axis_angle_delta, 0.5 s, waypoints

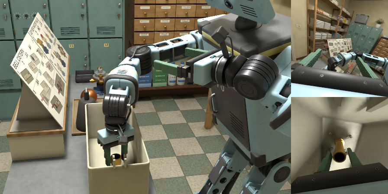R 512 53 121, 0 0 -100, 96 28 0, 49. L 398 228 534, 51 -86 -7, -86 -51 4, 110. Base. Camera 685 921 798, -27 -86 -44, -96 28 3

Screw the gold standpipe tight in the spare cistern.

right position: 0.0 0.0 0.0; rotation: -0.01 0.00 1.00 64.8
left position: 0.0 0.0 0.0
base: 0.0 0.0 0.0
